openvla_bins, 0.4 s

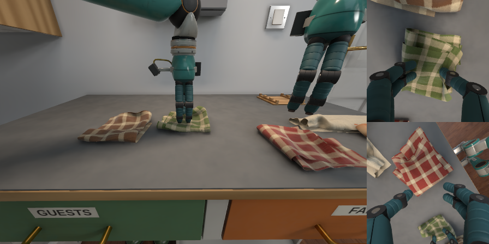R 218 -43 242, 0 90 43, -58 35 -74, 56, tips 0 -37 145, 12 36 147, -12 36 147. L 0 -25 371, 0 90 43, -4 -43 90, 42, tips 0 30 145, 12 -29 146, -12 -29 146. Base. Head 0 25. Camera 345, 0 -91 -42

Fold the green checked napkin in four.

128 128 128 128 128 128 113 128 128 128 128 128 128 128 128 128 128 137 132 128 128 128 86 128 128 128 128 128 128 128 128 128 128 128 128 128 128
